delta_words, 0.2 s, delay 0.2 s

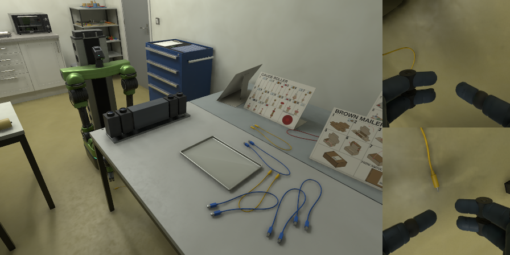R -634 1372 1395, 10 96 -26, 32 -28 -91, 21, tips 0 -20 129, 12 18 130, -12 19 130. L -325 1232 1713, -11 97 -19, 98 14 16, 22, tips 0 20 130, 12 -19 130, -12 -19 130. Base. Camera 1479, 1 51 86, 100 -3 0

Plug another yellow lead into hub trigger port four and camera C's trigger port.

R right 2 down 11 away 1 tipaway 1 ccw 1 tipleft 1 open 1t500500500i500500500m500500500 L down 2 tipaway 0 close 1t500500500i500500501m500501501 B500500500
